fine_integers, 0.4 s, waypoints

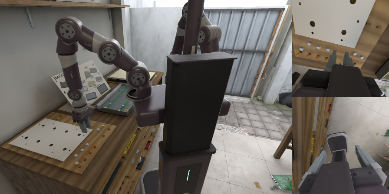R 334 -103 153, 0 0 -100, 0 -100 0, 94. L 81 480 81, 0 -1 -100, 90 -43 0, 26. Base. Camera -607 278 637, 85 -16 -50, -19 -98 -1
33399,-10285,15254,31409,0,-33,9400,8103,48028,8081,26473,16787,-57,2615,0,0,0

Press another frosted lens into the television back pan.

33343,-10299,15264,31409,2,-33,9400,-2158,52131,7063,26904,16027,-15,2615,3,4,4
